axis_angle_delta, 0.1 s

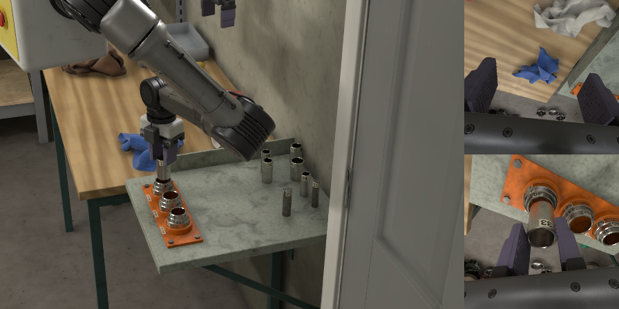R 246 -44 122, 0 0 -100, 40 -92 0, 32. L 562 240 329, 0 0 -100, 0 -100 0, 94. Camera -450 -1513 1057, 45 74 -50, 86 -51 1

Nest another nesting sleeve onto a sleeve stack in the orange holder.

right position: -0.2 0.2 -0.3; rotation: 0.88 0.03 0.48 0.1; gripper: 2.1
left position: 0.0 -0.1 0.0; rotation: -0.78 -0.62 0.06 0.1
